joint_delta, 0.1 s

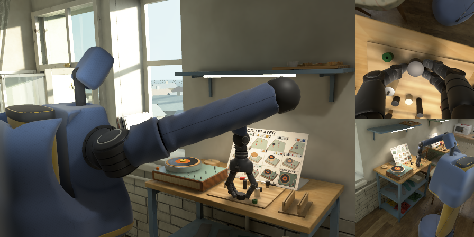R joints 114 38 -120 112 -69 12 48, 718 -209 33, 0 0 -100, -39 92 0, 35, tips 0 -29 177, 15 29 178, -15 28 178. Torso joints 604. Base. Camera -401 -1168 623, 61 78 -15, 78 -62 -3

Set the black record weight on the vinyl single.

R500500500500500500500498t500502499i500498499m500497500 B500500500
